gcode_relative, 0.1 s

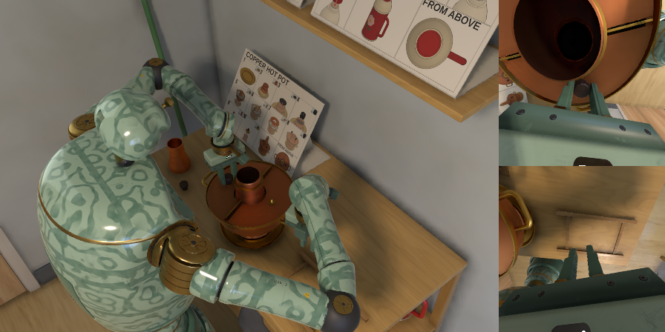R 403 -229 190, 1 0 -100, 34 -94 0, 19. L 376 108 180, -1 -2 -100, -99 11 0, 28. Base. Camera -120 -834 1309, 36 60 -72, 81 -58 -7

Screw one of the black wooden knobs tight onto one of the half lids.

T2 G91 G1 X-1.1 Y0.4 Z0.1 A-0.2 B-0.5 C-12.3 S20.3
